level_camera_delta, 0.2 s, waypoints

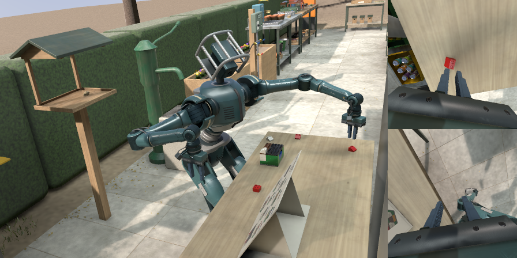R -66 780 1359, 1 100 -1, -80 1 60, 46. L 775 834 1727, -1 100 1, -62 -1 79, 16. Base. Camera 917, -4 38 93, 99 10 0

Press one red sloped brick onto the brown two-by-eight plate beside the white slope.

L500505499
